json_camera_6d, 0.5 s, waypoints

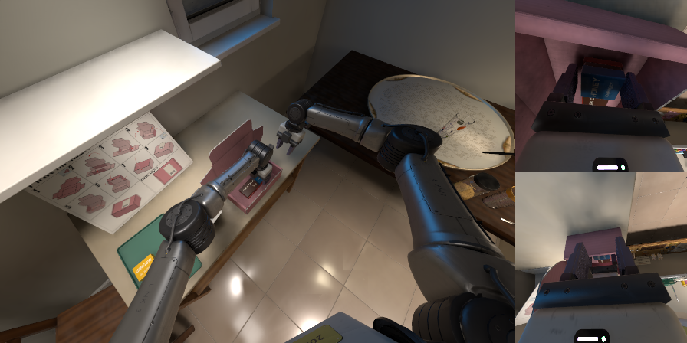R 117 -101 737, -20 66 73, 76 57 -30, 44. L 7 19 758, 0 49 87, 76 57 -31, 69. Base. Head -22 61. Camera 1490, 0 -48 -88
{"right": {"position": [0.117, -0.101, 0.737], "rotation": [0.612, -0.493, 0.618, 0.764, 0.569, -0.304], "gripper": 0.044}, "left": {"position": [0.007, 0.019, 0.758], "rotation": [0.646, -0.666, 0.373, 0.763, 0.567, -0.311], "gripper": 0.069}, "base": [0.000, 0.000, 0.000], "head": [-0.383, 1.072]}

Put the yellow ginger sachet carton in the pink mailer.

{"right": {"position": [0.117, -0.101, 0.737], "rotation": [0.612, -0.493, 0.618, 0.764, 0.569, -0.304], "gripper": 0.044}, "left": {"position": [-0.008, 0.006, 0.693], "rotation": [0.646, -0.666, 0.372, 0.763, 0.567, -0.310], "gripper": 0.066}, "base": [0.000, 0.000, 0.000], "head": [-0.382, 1.072]}
